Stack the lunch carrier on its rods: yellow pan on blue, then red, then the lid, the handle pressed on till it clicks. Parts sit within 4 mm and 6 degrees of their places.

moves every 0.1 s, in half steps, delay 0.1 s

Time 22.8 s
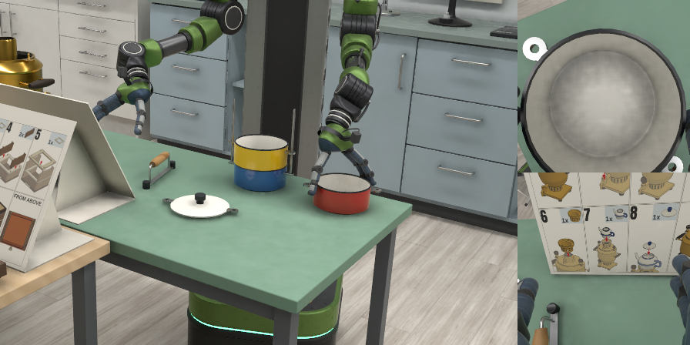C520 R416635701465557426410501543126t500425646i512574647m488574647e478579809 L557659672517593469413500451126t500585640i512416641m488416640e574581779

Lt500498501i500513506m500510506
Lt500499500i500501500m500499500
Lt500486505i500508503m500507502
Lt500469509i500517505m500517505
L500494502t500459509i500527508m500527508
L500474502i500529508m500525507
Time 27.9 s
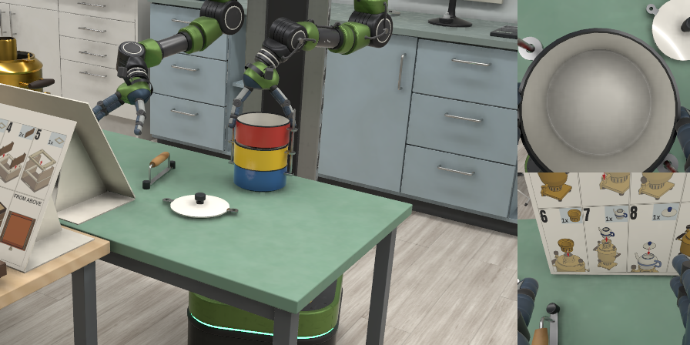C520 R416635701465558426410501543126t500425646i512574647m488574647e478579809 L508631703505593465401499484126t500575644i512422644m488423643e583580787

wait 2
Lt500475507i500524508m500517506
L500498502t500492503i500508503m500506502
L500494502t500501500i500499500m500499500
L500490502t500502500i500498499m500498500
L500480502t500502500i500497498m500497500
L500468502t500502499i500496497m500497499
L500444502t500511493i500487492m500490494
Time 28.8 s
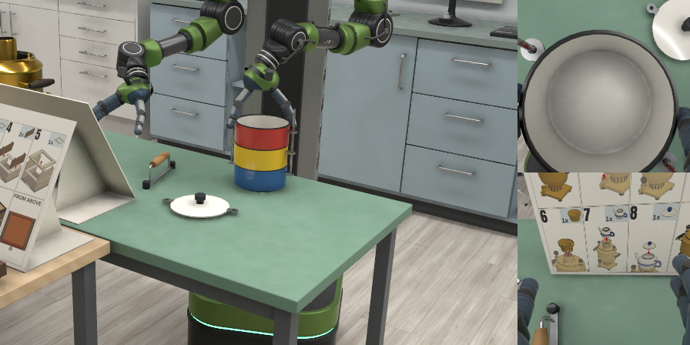C520 R416635701465557426410501543126t500425646i512574647m488574647e478579809 L508630703505593465401499484126t500579643i512419642m488419643e584580787

L500418500t500510494i500489493m500492495
L502402502t500507496i500494496m500495497
L502398502i500501500m500500499
L502410502i500505503m500501500
L500428500t500499500i500504503
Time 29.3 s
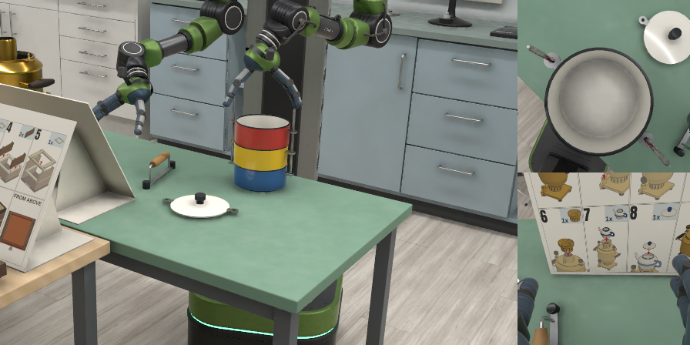C520 R416635701465557426410501543126t500425646i512574647m488574647e478579809 L508613703505593465401499484126t500589637i512411637m488413638e582580785

L500454500
hold
L502490502
hold
hold
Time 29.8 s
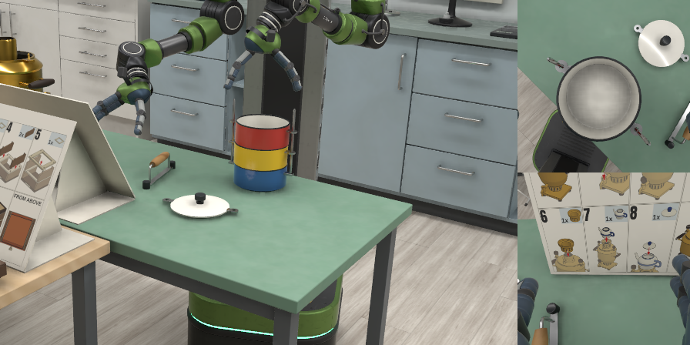C520 R416635701465557426410501543126t500425646i512574647m488574647e478579809 L508607703505593465401499484126t500588637i512413639m488413638e581580784

hold
R523500492506494499500t500508500i500492500m500492500 L519504486500498500500
R548504480512486499500t500512500i500488500m500488500 L537510470500496500500
R581506466520476498500t500511500i500489500m500489500 L564516448500494500500
R604508456524470498500t500510499i500490499m500490499 L582522432500492500500
R620510449528466497500t500511500i500489500m500489500 L597526421500490500500
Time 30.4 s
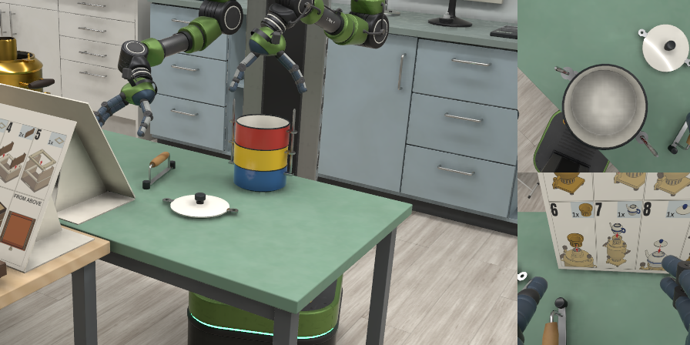C520 R423636697471562427407499536107t500437646i512561647m488561647e475579809 L513608698506594465402499482126t500588637i512413639m488413638e580580785

R626510446530464497500t500511500i500489500m500489500 L603528416500490500500
R625510440532462497500t500512500i500488500m500488500 L605528414500488500500
R625512436532462497500t500511500i500489500m500489500 L603526414498488500500
R620512427532460495500t500511500i500489500m500489500 L603526414498488498500
R615512419532460495500t500504500i500497500m500497500 L603528416498490498500
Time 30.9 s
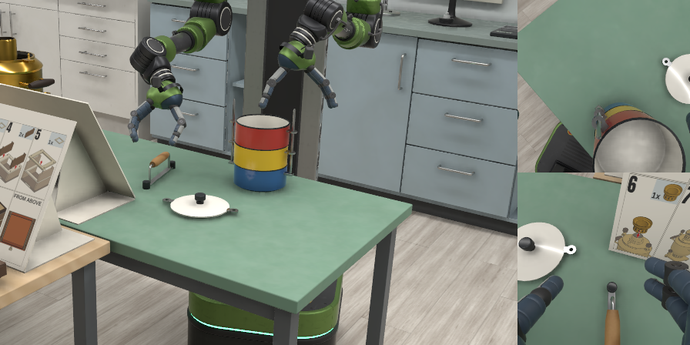C520 R447639686488576437401495513073t500454646i512544647m488544647e467580801 L533614682508594466403499475126t500588637i512413639m488413638e576580783

R606510408532462495500t500515498i500489499m500489499 L599526419498490498500
R597510401532462497500t500502500i500498500m500498500 L594524425500490500500
R585508394530466497500t500515497i500488498m500488498 L579520437500492500500
R573506395528468497500t500496500i500501500m500501500 L562516452500494498500
R556504409522474496500 L537508470
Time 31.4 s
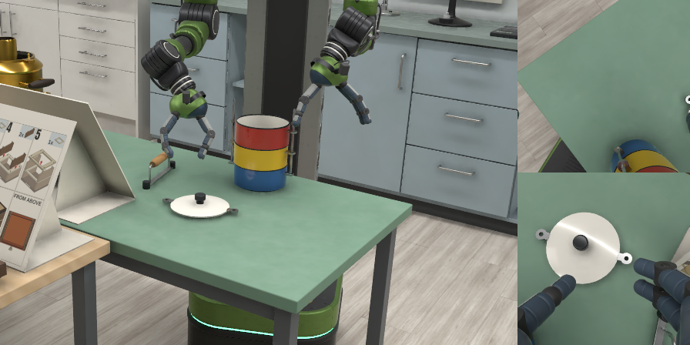C520 R466642668503588453401497488049t500468644i512534646m488534646e461578774 L550619667510594466405499469126t500588637i512413639m488413638e574581775

R542502430518480496500i500505501m500505501
R524500458t500497501
R512498479 L502498502
hold
R502496500500498500500
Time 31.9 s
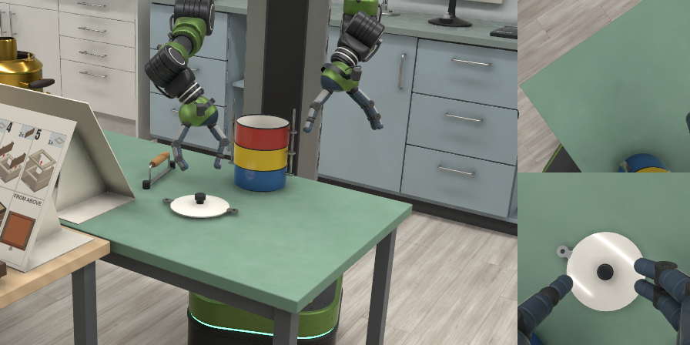C520 R473642657509592462403500477060t500461646i512538647m488538647e461573758 L554620664511593466405500468126t500588637i512413639m488413638e573581774

hold
hold
R500528500t500504500i500496500m500496500
R498556500t500510500i500495500m500495500
R498582500t500505500i500495500m500495500
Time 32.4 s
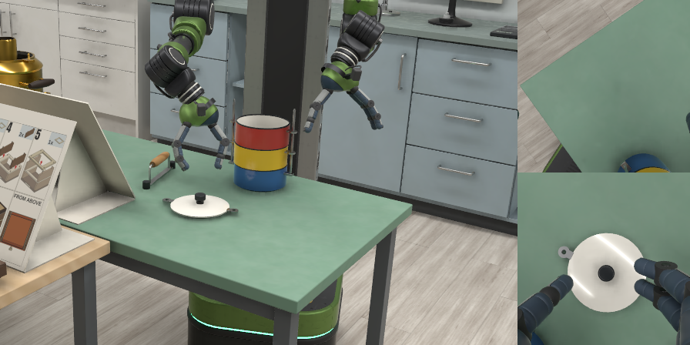C520 R473644657509592462403500476056t500463646i512536647m488536647e461572757 L554620664511593466405500468126t500588637i512413639m488413638e573581774

R498588500t500505500i500495500m500495500
R498580502t500503500i500495500m500495500
R500564502t500505499i500497499m500497499
R500542504t500514496i500490498m500490498
R500520502t500505499i500496499m500496499
